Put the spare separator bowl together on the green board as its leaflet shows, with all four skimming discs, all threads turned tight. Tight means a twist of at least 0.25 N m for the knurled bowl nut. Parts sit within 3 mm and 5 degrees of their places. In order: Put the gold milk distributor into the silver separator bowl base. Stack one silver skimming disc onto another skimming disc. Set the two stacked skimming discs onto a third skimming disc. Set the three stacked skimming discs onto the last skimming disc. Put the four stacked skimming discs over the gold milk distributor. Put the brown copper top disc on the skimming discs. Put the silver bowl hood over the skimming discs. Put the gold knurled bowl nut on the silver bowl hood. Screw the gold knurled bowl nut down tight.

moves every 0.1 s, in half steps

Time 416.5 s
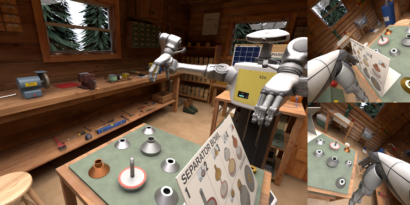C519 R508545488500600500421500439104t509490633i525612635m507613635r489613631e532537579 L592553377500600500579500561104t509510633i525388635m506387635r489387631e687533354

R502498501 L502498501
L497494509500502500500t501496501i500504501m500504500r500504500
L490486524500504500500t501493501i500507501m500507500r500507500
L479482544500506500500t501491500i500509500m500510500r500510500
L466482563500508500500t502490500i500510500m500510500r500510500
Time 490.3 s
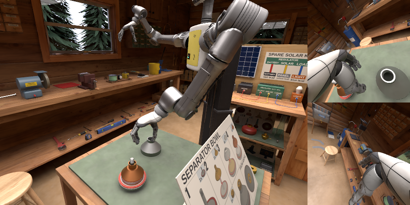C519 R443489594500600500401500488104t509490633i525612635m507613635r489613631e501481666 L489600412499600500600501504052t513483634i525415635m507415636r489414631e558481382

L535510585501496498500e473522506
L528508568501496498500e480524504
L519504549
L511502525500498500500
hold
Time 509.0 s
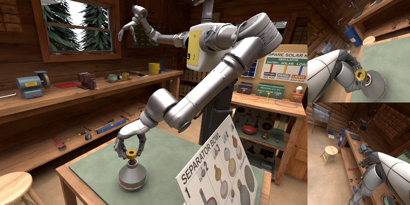C519 R443490594500600500401500488104t509490633i525612635m507613635r489613631e501481666 L477594377500600502600500496034t514475634i525425636m507424635r489429631e572492380

L504516501t498486497
L501512503t498486497
L502508501t498486497
L501508503t498486497
L501506503t498486497
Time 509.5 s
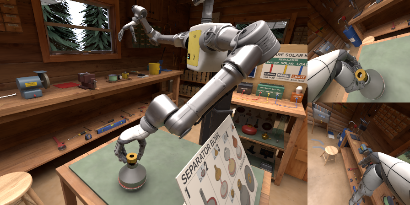C519 R443489594500600500401500488104t509490633i525612635m507613635r489613631e501481666 L477598377500600504600500496034t514475634i525425636m507424635r489429631e572497380

L503506503t498486497
L503506503t498486497
L504506501t498486497
L502504501t498486497
Lt498485497
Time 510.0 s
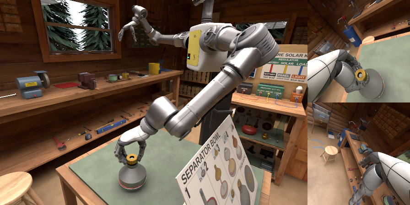C519 R443489594500600500401500488104t509490633i525612635m507613635r489613631e501481666 L477599377500600504600500496034t514475634i525425636m507425635r489429631e572499380

Lt498485496
Lt498485496
Lt498485496
L503502503496500501500t498482496i499510497m500505499
L503502503494504500500t498480495i499511497
L503502503494526500500t498480495i499512497m500506499
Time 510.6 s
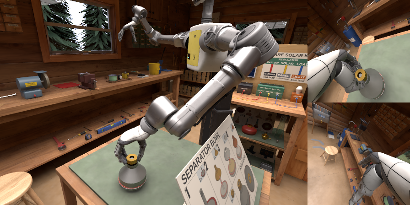C519 R443489594500600500401500488104t509490633i525612635m507613635r489613631e501481666 L477599377500600501600500493033t514475634i525425635m507425635r489429631e571498380

L503502503498552499500t498479495
L502504501500576500500t498479495m500506498
L502504501500592500500t498480495
L502504501500600500500t498481495i499511497
L501506503500602500500t498482495
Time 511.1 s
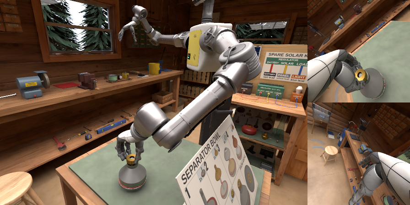C519 R443489594499600500401499488104t509490633i525612635m507613635r489613631e501481666 L477599377499600500567500426033t515474634i526425635m507425635r489429631e565511383

L501506503501602498500t498483496m500505499
L504506501501600498500t498487497i499508498m500504499
L504504501499586497500t499495500i499502500m500501500
L503504503499566497500t500501500i500499500m500499500
L503504503499538497500r500499500
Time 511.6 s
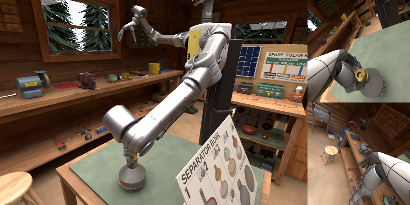C519 R443490594500600500401500488104t509490633i525612635m507613635r489613631e501481666 L477600377499600501499501400036t514476634i526424635m507423635r489429631e540518393

L504502501499510497500m500499500r500498500
L504498501499478497500t500500499i500499500m500499500r500498500
L504496501499450497500t500502500i500497500m500497500r500496500
L504496501500424500500t499506500i499493500m500494500r500492500
L504496501499404502500t499505500m500495500r500491500
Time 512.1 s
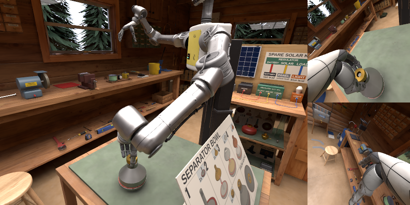C519 R443489594500600500401500488104t509490633i525612635m507613635r489613631e501481666 L477601377501600500538499407045t514480634i525418635m507418635r489421631e549517389

L504496501499396502500i499497500r500493500
L503494503501394503500t500501500
L503494503501394504500e576448475
L503494503499398504500
L503496503499422504500
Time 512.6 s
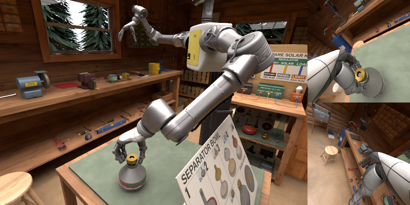C519 R443489594500600500401500488104t509490633i525612635m507613635r489613631e501481666 L477600377501600500597499476049t513482634i525417635m507417635r489416631e571504381

L501496504501448504500
L501498503501460503500
L501498503500462500500
L501498503500462500500
L501496504499464502500
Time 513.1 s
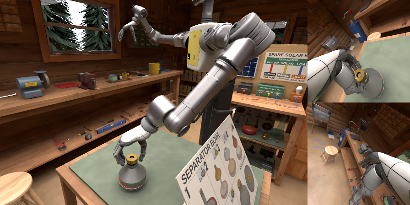C519 R443489594500600500401500488104t509490633i525612635m507613635r489613631e501481666 L477601377500600501599500514049t513482634i525417635m507417635r489416631e566492380

L501496503500466500500
L502494501498468499500
L503496499498468499500
L505498497498466499500
L504500499499466497500e467484510
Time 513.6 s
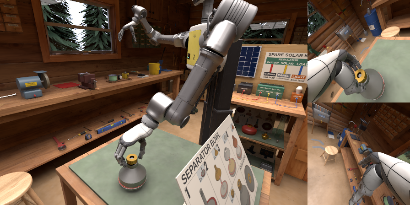C519 R443489594500600500401500488104t509490633i525612635m507613635r489613631e501481666 L477600377499600501590501544049t513482634i525417635m507417635r489416631e553480383

L502500501499458497500
L501500503498432499500e467504510
L499500502498410499500e465522509
L507504504499400496500e460534512
L506502506499398496500e442530521
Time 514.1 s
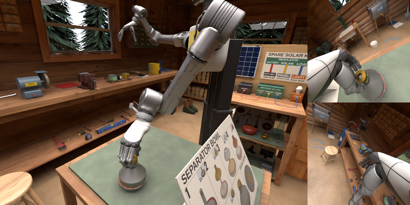C519 R443490594500600500401500488104t509490633i525612635m507613635r489613631e501481666 L477600377499600501538499593049t513482634i525417635m507417635r489416631e546482385

L506502506499396497500e427526530
L501498504499396497500t500498500i500502500m500502500r500502500e423522533
L500500506499398496500t501495500i500505500m500505500r500505500
L502502507499402496500
L500500506499416497500t500501500i500504500m500505500r500504500e444524534
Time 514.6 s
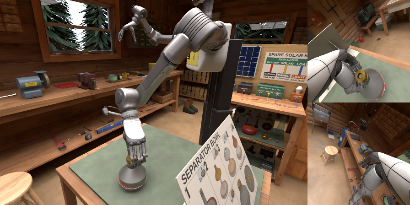C519 R443490594500600500401500488104t509490633i525612635m507613635r489613631e501481666 L478600377499600500449500586042t514479634i525421635m507421635r489421631e530487392

L500500506501438498500i500504500m500504500r500504500
L500500506501468498500i500504500m500504500r500504500
Lt500495500i500502500m500501500
Lt501483498i499507499m500503499r500504500
Lt502472494i499513497m500506498
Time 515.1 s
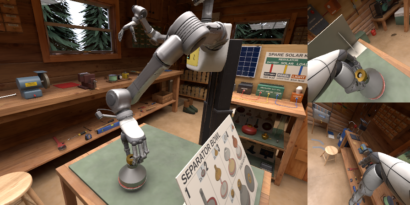C519 R443489594500600500401500488104t509490633i525612635m507613635r489613631e501481666 L477600377500600500432500573034t514475634i525425635m507425635r489427631e525489395

Lt502470491i498516495m500508497
L502500501t502474492
L501500498t502474492i498518495m500510497r499503500
Lt502476494i499517496
Lt501478494i499516496m500509498
Lt501480495i499513497m499507498
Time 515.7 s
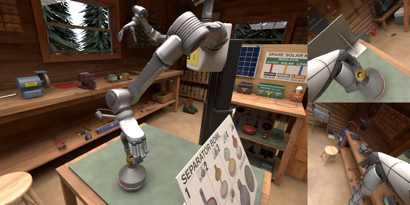C519 R443489594500600500401500488104t509490633i525612635m507613635r489613631e501481666 L477600377500600500432500573033t514475634i525425635m506426635r488431631e525490395

Lt501483496i499511498m499506499
Lt500487497i499509498m500505499
L502502501500518500500t500489498i499508498m500504499
L503502499500544500500t500490498i499507498
L501502498502570501500t500490498i499508498
L501502498502592501500t500489498e542482474
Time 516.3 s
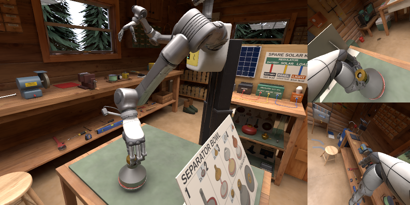C519 R443490594500600500401500488104t509490633i525612635m507613635r489613631e501481666 L477600377501600500464500593034t514476634i525425635m506426635r488431631e529488392

L502502501501602503500t500486497i499509498
L501504503501606503500t500484496
L501504503501606503500t500484496
L502502501501606503500t500483496i499510498m501504499
L500502500501604503500t500483496m501505499
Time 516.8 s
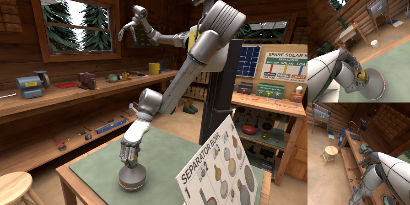C519 R443489594500600500401500488104t509490633i525612635m507613635r489613631e501481666 L477600377500600499555500583033t514476634i524426635m506427635r488431631e547484385

L499502502501606503500t500482496m500505499
L501502503502596501500t500482496m500504499
L503502503502580501500t500482496
L503502503502570501500t500483497i500508498
L503504503502566501500t500484497m500503499
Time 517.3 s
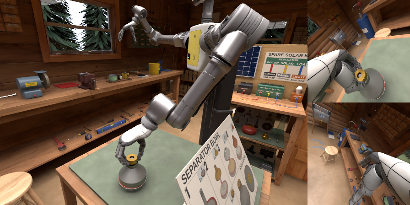C519 R443489594500600500401500488104t509490633i525612635m507613635r489613631e501481666 L477600377500600499598500521033t514476634i525427635m506427635r488431631e561486381

L504504501503562499500t500484497
L506502500503560499500t500484496i499507498
L504502501502562501500t500485497
L504504501502578501500t500485497
L504504501502596501500t500484497i499510498m500505499
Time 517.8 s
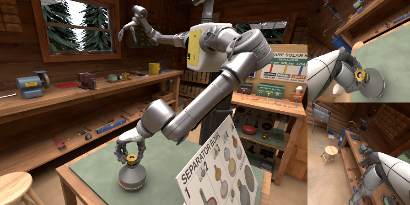C519 R443489594500600500401500488104t509490633i525612635m507613635r489613631e501481666 L477600377501600500591499458033t514475634i525425635m506426635r488431631e570502381

L504504501502604501500t500483496i499511498
L502504501500604500500t500483496
L502504501500604500500t499484496
L504504501501602498500t499489498i499509498m500504499
L504504501499588497500t500496499i500503499m500502499
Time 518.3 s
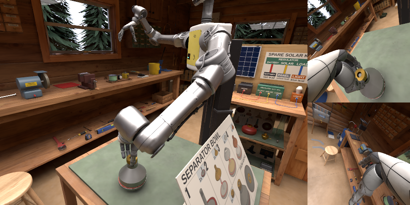C519 R443490594500600500401500488104t509490633i525612635m507613635r489613631e501481666 L477600377499600501520501402033t514475634i525425636m506426635r488431631e548515388

L502502501499570497500t500501500i500499500m500500499
L504502501499540497500m500499500r500499500
L504500501499510497500t500501500r500498500
L504498501499476497500t500501500i500499500m500499500r500498500
L506498502498448499500t499503500i500498500m500497500r500496500
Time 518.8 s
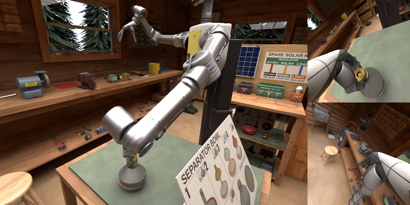C519 R443490594500600500401500488104t509490633i525612635m507613635r489613631e501481666 L477601377500600500509500400038t514477634i525422636m506423635r488429631e539518393

L506498502500422500500t499506500i500493500m500492500r500491500
L504496501499404502500t499505500i500495500m500494500r500489500
L502494501499396502500r500491500
L501494503501396503500e592454470
L501494503501396504500
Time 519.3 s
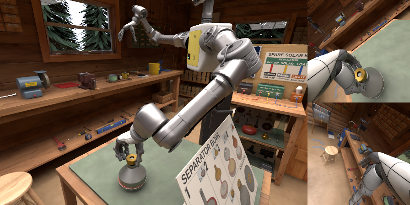C519 R444489594500600500401500488104t509490633i525612635m507613635r489613631e501481666 L477601377502600500582498443049t513482634i525417636m506417635r488417631e564508383

L503496503501398504500
L503494503501416504500
L503496503499438502500
L501498504499448502500
L499498504499452502500
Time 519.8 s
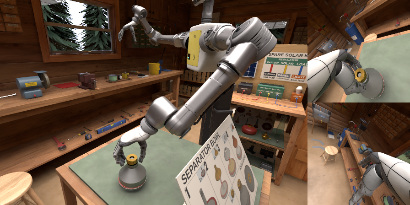C519 R443489594500600500401500488104t509490633i525612635m507613635r489613631e501481666 L477601377500600500600500506049t513482634i525417636m506417635r488416631e568495380

L499496504499452502500
L502494501500450500500
L504496499498448499500e447458512
L504498499498446499500
L504498499498430499500
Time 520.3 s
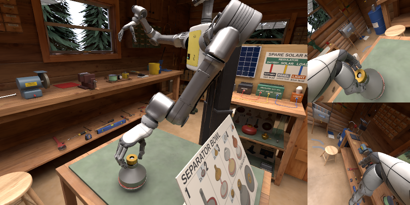C519 R443489594500600500401500488104t509490633i525612635m507613635r489613631e501481666 L477600377499600501585501553049t513482634i525417636m506417635r488416631e556483382

L502498501499412497500
L503500503499400496500
L503502505499396497500
L502500507497396497500
L503500505497396495500t500499500i499502499m500501500r500501500
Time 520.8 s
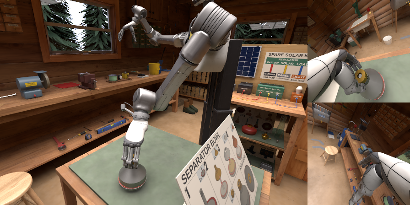C519 R443490594500600500401500488104t509490633i525612635m507613635r489613631e501481666 L477600377499600501508500600049t513482634i525417636m506417635r488416631e542484386

L501500504499396496500t501495501i499506500m500504500r500504500e422524537
L500500506499398497500m500505500r500505500
L500498506499410497500t500499500i500504500m500505500r500504500
L501500504501428498500t500501500i500505500m500505500r500504500
L501500504501456498500t500497500i500502500m500499500r500505500
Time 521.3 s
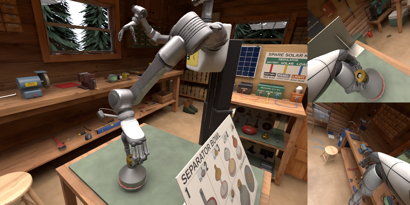C519 R443490594500600500401500488104t509490633i525612635m507613635r489613631e501481666 L477600377499600500434500576039t514480634i525425636m506424635r488423631e528490393

L501500504501482498500t501487498i500505499m500501499
Lt502475494i499512497m500505498
Lt503467490i498518495m500509498r500503500
L502498501500502500500t502471491i498517495
L503498499500522500500t502473492m500508498r500503500e500492500
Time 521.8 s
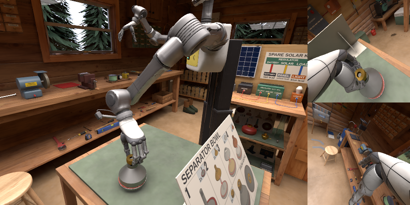C519 R443490594500600500401500488104t509490633i525612635m507613635r489613631e501481666 L477600377500600500433500575033t515474634i524425635m506425635r488428631e526491394

L503500499500548500500t502476493i499516496m500507498
L503500499500574500500t501478494i499513496m500506498
L503500499502596501500t501481495i499511497m500505499
L503500499502606501500t501483496i499510498m500504499e557478469
R503498499 L503500499501606503500t501484496
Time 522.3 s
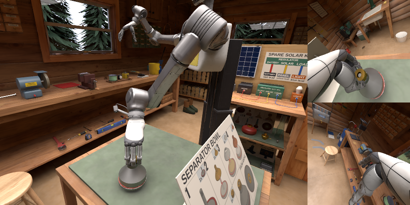C519 R443489594500600500401500488104t509490633i525612635m507613635r489613631e502481666 L477600377501600500505500600033t514475634i525425635m506425635r488429631e536486389

L503500499501608503500t500485497m500503499
L500500500501608503500t500485497i499509498e568488474
L500500500501608503500t500485497
L499500502503608503500t500485497i499508498
L502500501504594501500t500485497m500502500
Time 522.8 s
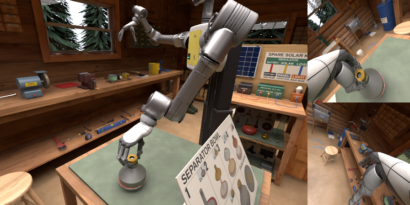C519 R443489594500600500401500488104t509490633i525612635m507613635r489613631e501481666 L477601377500600499585500553034t514476634i524426635m506426635r488430631e554483382

L504500501502574501500t500484497
L501500503502560501500t500485496
L501502503502558501500t500485497m500502499
L504502501502562501500t500485497
L504500499502566501500t500482496m500502499e547578499
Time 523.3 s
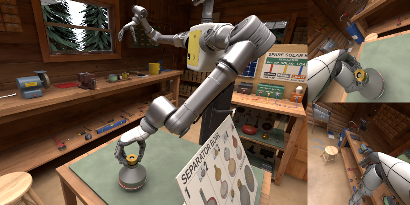C519 R443489594500600500401500488104t509490633i525612635m507613635r489613631e501481666 L477601377501600499600499497034t514475634i525426635m506425635r488430631e567494380

L504500499502570501500t501480496i499510498m500504499
L503500499502584501500t500481496i499511497
L500500500502598501500t500482496
L500502500502606501500t500484496
L500502500500608500500t500485497
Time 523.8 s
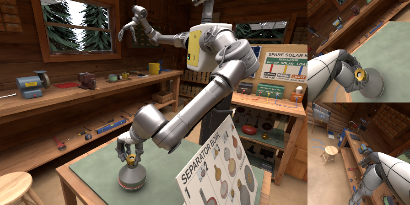C519 R443489594499600500401500488104t509490633i525612635m507613635r489613631e501481666 L477601377500600500564500423033t514474634i525425635m506425635r488430631e563509383

L502500501500608500500t500486497i499511498
L502502501500606500500t499488497i499509498m500504499
L502500501499592497500t500496499i500503499m500502499
L501500503499572497500t500501500i500500499m500500499
L502500501499544497500i500499500m500499500r500499500
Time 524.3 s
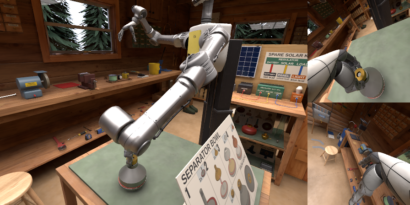C519 R443490594500600500401500488104t509490633i525612635m507613635r489613631e501481666 L477601377499600501489500401036t514475634i525423635m506424634r488429631e536518395

L504498501499514497500t500501500r500498500
L504498501499480497500t500501500m500499500r500498500
L506498502500450500500t500503500i500499500m500497500r500497500
L506496502500422500500t499506500i500494500m500494500r500492500
L504494501500402500500r500490500e606466449
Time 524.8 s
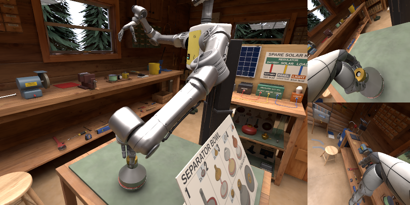C519 R443489594500600500401500488104t509490633i525612635m507613635r489613631e501481666 L477601377501600499528499404045t514480634i525418636m506418635r488422631e545516390

L503494503501394503500i500497500r500492500
L503494503501392504500
L501494503501392504500
L501494503501394503500
L501494503501410503500
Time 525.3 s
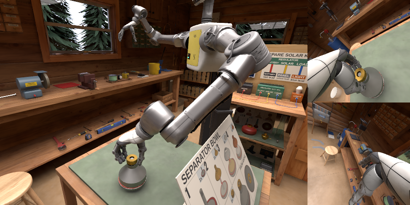C519 R443489594500600500401500488104t509490633i525612635m507613635r489613631e501481666 L477601377502600500595499469049t513482634i525417636m506417635r488417631e569504381

L501496504499428504500
L501498504499436502500
L499496504499440502500
L499494504499444502500
Re497502497 L501494503499446502500e444448509
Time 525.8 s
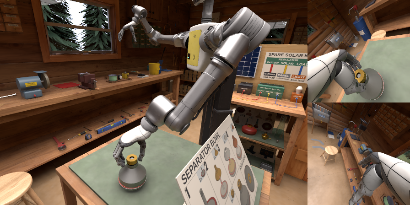C519 R443490594500600500401500488104t509490633i525612635m507613635r489613631e501481666 L476601378499600501597500525049t513482634i525417636m506417635r488417631e562489381

L504496499498446499500
L506500500499438497500
L502498501498418499500
L502500501498400499500
L504500501497394497500
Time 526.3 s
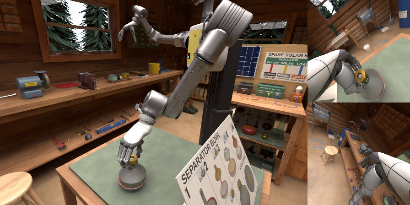C519 R443489594499600500401500488104t509490633i525612635m507613635r489613631e501481666 L477601376498600501555500584049t513482634i525417636m506417635r488417631e551483383

L503500503497392495500
L503500505499394496500
L502498507499394497500t501496500i500503500m500502500r500503500
L502498507499394497500t501494500i500505500m500506500r500505500
L500500506499400496500i500505500m500504500e428528539
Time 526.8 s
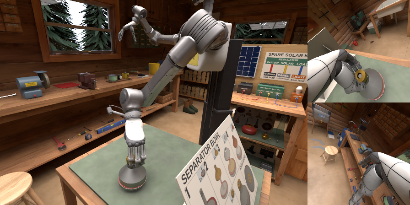C519 R443490594500600500401500488104t509490633i525612635m507613635r489613631e501481666 L477601377498600500461499592042t514479634i525421636m506421635r488420631e535489390

L500500506499416496500t500501500i500505500m500504500r500504500
L499498504499442497500t500501500i500505500m500504500r500504500
L501498503501472498500m500504500r500504500
Lt501493499i499503499m500501500
Lt502481497i499509498m500503499r500504500
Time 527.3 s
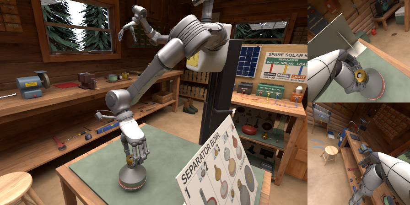C519 R443489594500600500401500488104t509490633i525612635m507613635r489613631e501482666 L477601377500600500431500573036t514477634i525426635m506425635r488426631e527492394

Lt503472493i498514496m500506498
Lt502473493i499515496
L502498501500504500500t502472492i498518495m500509498r500502500
L502498501500524500500t502475493i498517495m500508498r500503500
L502500501500550500500t501478494i498515496
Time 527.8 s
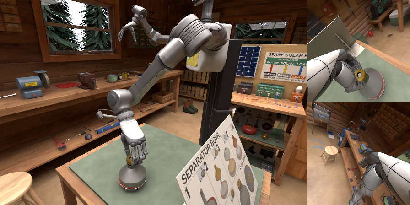C519 R443490594500600500401500488104t509490633i525612635m507613635r489613631e501482666 L477601377501600500441500581033t514474634i525426635m507425635r488431631e528491394

L503500499499578502500t501482495i499512497m500506498
L503500499499596502500t500485497i499510498m500505499e547480474
L503500499502606501500t500485497
L502500501502608501500t500486497m500504499
L502502501501608503500t500487497i499509498e567480472
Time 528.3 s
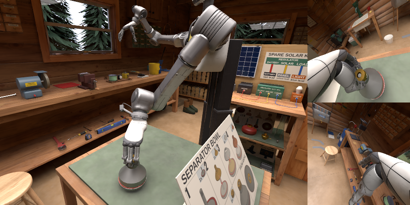C519 R443490594500600500401500488104t509490633i525612635m507613635r489613631e501481666 L477601377501600499527500596033t514476634i525426636m506425635r488431631e541486386

L502502501501608503500t500488498i499508498m500503499
L502500501501608503500t500488498
L502500501501606503500t500488498
L504500501502590501500t500488497
L504500501504570501500t500487497
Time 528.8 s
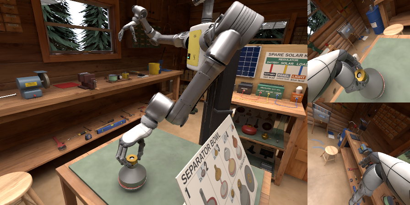C519 R443489594500600500401500488104t509490633i525612635m507613635r489613631e501481666 L477601377500600499592500539034t514476634i525427635m506426635r488431631e557485382

L501500503504560501500t500487497
L502500501502556501500t500485497i499509498
L504502501502558501500t500484497m500504499
L504500499502562501500t500483497
L504500499502566501500t500484497
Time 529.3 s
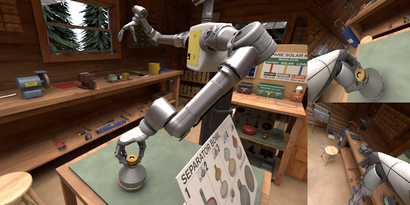C519 R443489594500600500401500488104t509490633i525612635m507613635r489613631e501481666 L477601377500600500599499484033t514475634i526426636m506425635r488431631e569498380

L503502499502578501500t500485497
L502502501502596501500t500487497i498509498
L502502501500604500500t500488498i498508498m500504499
L503502499500606500500t500489498
L503502499500606500500t499490498i499509498
